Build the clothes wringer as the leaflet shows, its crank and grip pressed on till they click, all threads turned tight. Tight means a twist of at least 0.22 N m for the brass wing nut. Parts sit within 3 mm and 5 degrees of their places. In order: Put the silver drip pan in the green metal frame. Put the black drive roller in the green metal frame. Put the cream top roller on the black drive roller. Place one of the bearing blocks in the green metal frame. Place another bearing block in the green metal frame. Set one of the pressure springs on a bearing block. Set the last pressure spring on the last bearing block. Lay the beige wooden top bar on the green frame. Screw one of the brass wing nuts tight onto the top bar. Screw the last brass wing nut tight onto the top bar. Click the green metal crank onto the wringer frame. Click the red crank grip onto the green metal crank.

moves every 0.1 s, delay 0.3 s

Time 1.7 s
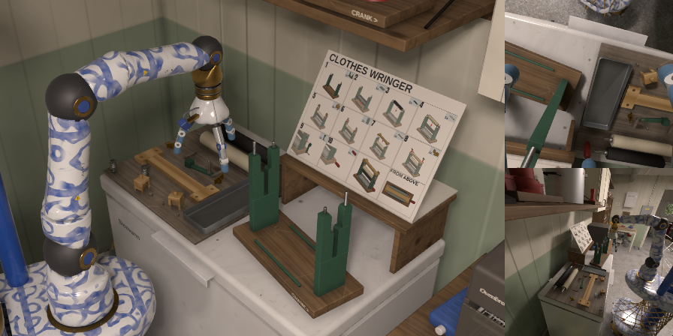C534 R467710576500600500457500590142t500418647i571541647m429541647e408646521

hold
R500497500
R500490500e500491500
R500482500e500482500
R500476500e500477500
R500474500e500478500
R500475500e500478500
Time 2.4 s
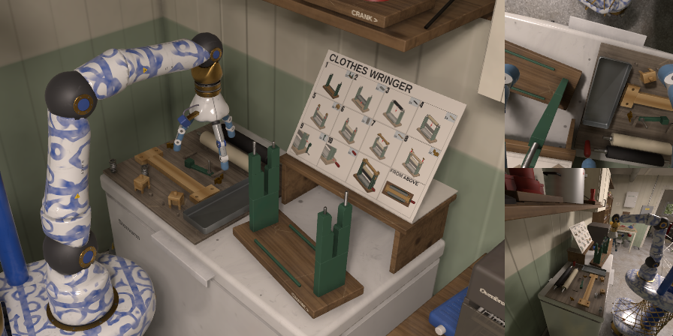C534 R467706576500600500457500590142t500418647i571541647m429541647e408642521

R500478500e500478500
R500482500e500478500
R500488500e500481500
hold
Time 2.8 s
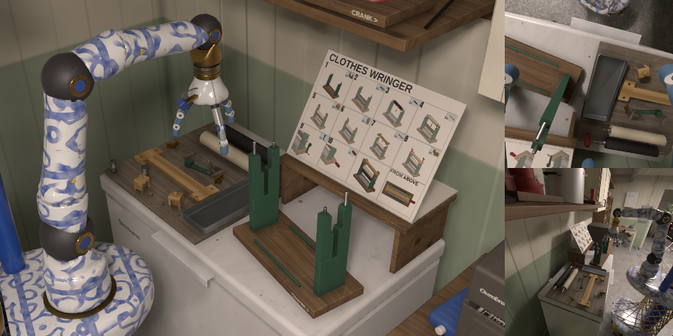C534 R467695576500600500457500590142t500418647i571541647m429541647e408633521

hold
hold
hold
hold
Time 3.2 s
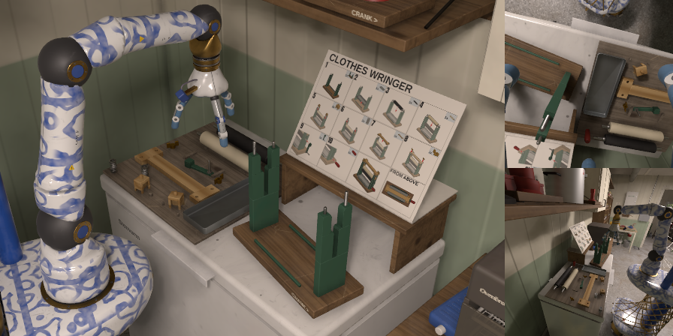C534 R467693576500600500457500590142t500418647i571541647m429541647e408628521

B501503503
B505512513
B511526528
B516539543
B520549554
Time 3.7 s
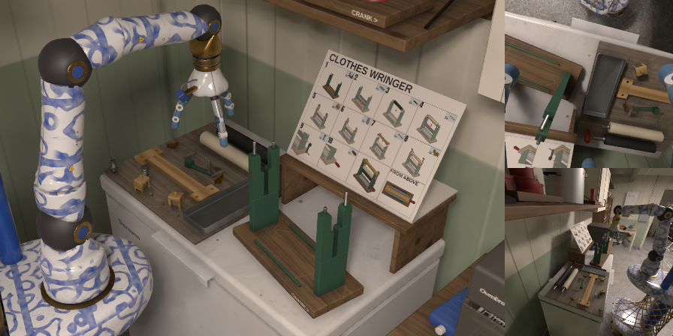C534 R467692577500600500456499590142t500418647i571541647m429541647e407628523

B521554559
B521554559
B519548553
B516539543
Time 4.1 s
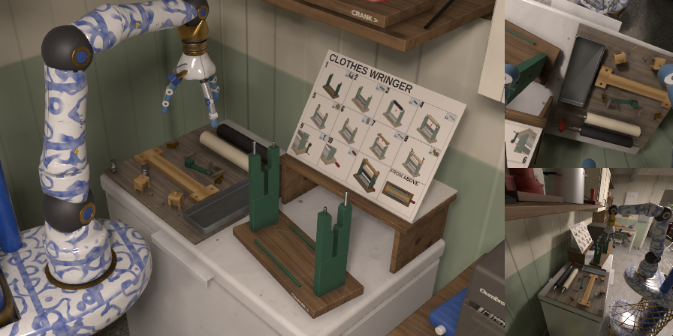C534 R454692606500600500445500583142t500418647i571541647m429541647e402628547

B511527529
B506513514
hold
R502499497
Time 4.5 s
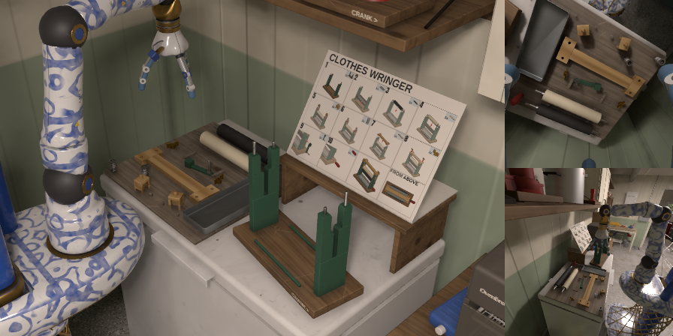C534 R437693635500600500433500575142t500418647i571541647m429541647e395628567

hold
hold
R506512495
R513527489
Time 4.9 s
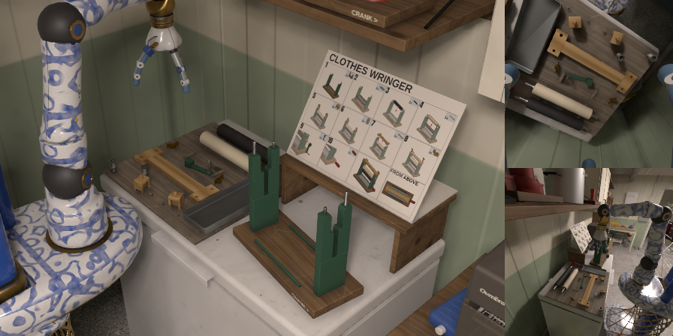C534 R435692638500600500432500574142t500418647i571541647m429541647e395628568

R520541484
R524549481
R526554479
R526555479
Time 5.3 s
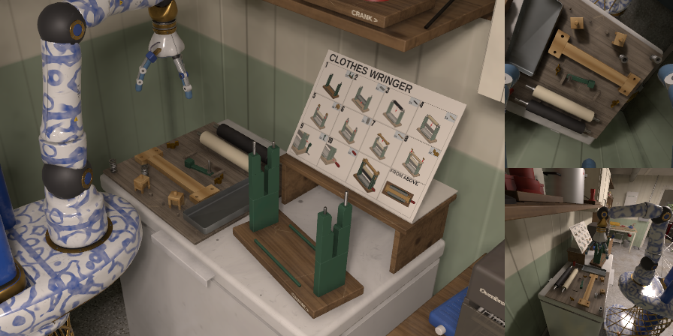C534 R439700635499600500432500574142t500418647i571541647m429541647e395628568

R526556478
R527556478
R527556478
R527555478
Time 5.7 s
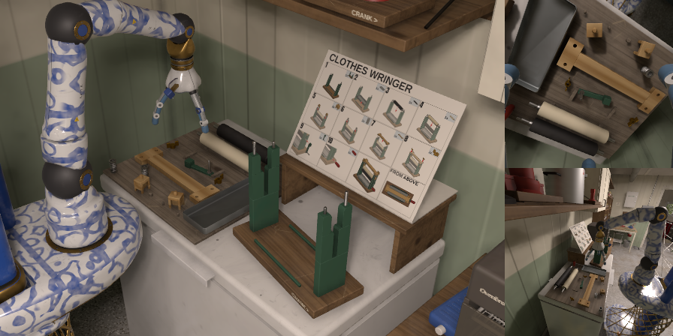C534 R449723626499600500432499574142t500418647i571541647m429541647e400630572

R526555478
R525553480500500499500
R521543483
R515532487e520514513
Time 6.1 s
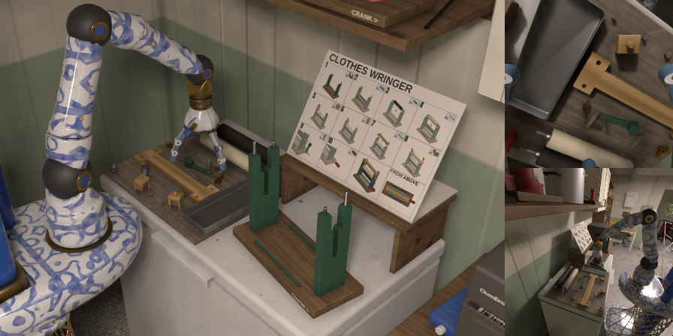C534 R461746617499600500433499574142t500418647i571541647m429541647e411635581

R508517493
hold
hold
hold
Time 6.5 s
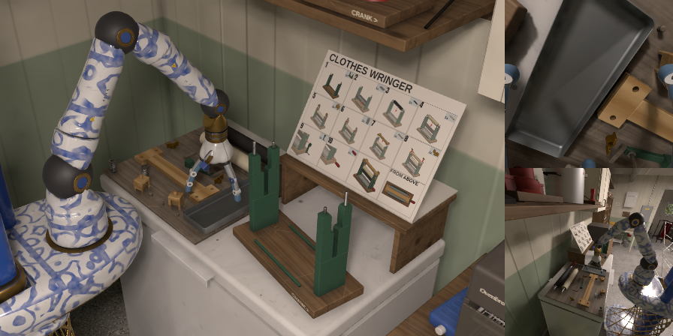C534 R468763611499600500432499574142t500418647i571541647m429541647e420641587

hold
hold
hold
R500500501
